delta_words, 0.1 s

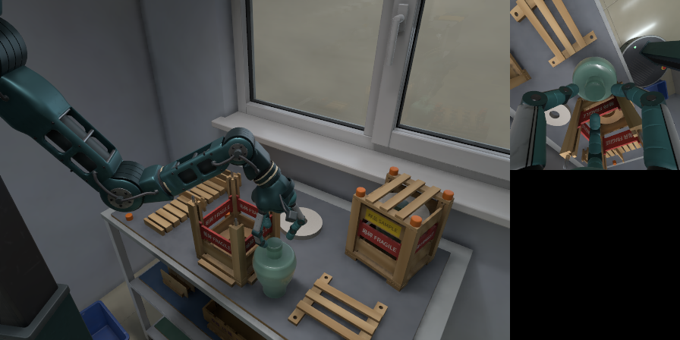R 24 560 606, 0 100 0, -99 0 16, 58, tips 0 -37 152, 32 19 152, -32 19 152. Base. Camera 775, -2 53 85, 100 4 0

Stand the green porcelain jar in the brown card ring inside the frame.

R down 8 open 1t500500500i500500500m500500500
